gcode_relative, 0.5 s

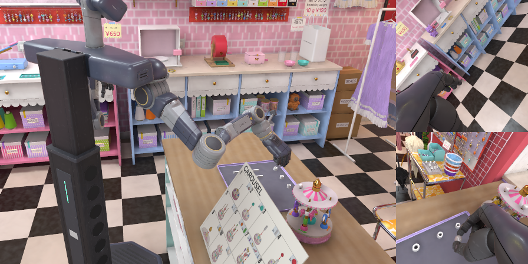R 395 -620 129, 26 -3 -97, -15 -99 0, 2, tips 15 34 125, 16 59 126, 6 43 70, -10 40 62, -22 39 56. L 411 368 219, 0 0 -100, -92 -39 1, 96, tips 15 12 123, 21 -106 124, 4 -106 125, -13 -107 122, -28 -104 102. Base. Camera -817 -964 858, 76 47 -44, 54 -84 3

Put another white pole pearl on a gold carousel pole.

T1 G91 G1 X-60.4 Y-80.8 Z54.3 A-0.4 B0.0 C-12.2 S0.1
T2 G91 G1 X0.0 Y-0.3 Z0.1
